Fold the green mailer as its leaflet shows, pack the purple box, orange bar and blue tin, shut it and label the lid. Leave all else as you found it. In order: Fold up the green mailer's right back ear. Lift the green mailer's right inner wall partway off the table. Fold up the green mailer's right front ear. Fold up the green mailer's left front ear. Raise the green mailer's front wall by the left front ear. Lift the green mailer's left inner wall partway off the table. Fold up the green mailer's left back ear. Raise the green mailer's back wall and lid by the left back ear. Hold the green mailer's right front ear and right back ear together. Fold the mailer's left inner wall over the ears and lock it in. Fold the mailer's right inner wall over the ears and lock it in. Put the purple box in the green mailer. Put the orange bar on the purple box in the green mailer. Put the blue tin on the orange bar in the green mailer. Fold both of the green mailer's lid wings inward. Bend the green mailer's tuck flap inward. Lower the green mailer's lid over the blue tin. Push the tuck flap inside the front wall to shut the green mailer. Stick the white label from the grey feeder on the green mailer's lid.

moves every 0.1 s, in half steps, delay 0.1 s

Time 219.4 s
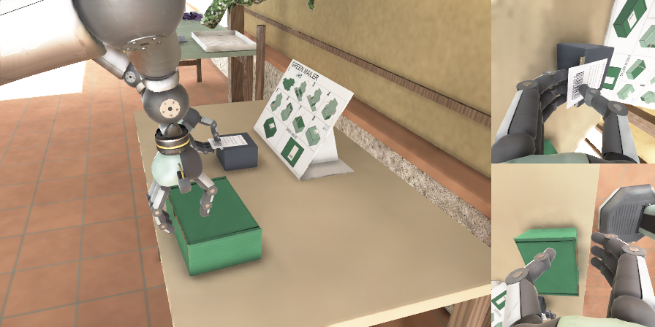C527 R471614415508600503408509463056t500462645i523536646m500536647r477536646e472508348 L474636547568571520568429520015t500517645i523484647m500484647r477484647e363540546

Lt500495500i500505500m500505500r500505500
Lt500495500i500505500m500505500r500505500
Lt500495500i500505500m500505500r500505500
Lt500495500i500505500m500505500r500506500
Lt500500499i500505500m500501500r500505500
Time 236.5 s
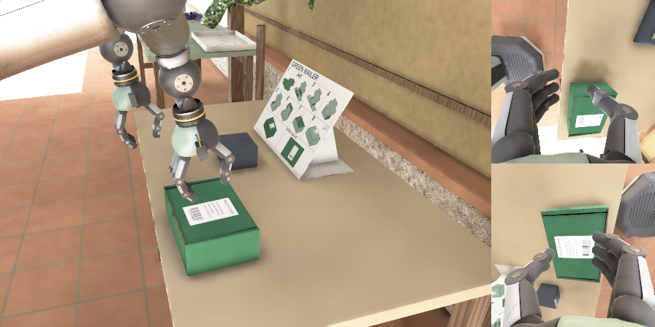C527 R480608435517598506408518466060t500461645i523538647m500538647r477538646e471507364 L435608495516598506592483535044t500532645i523470646m500470646r477470646e376509538

done
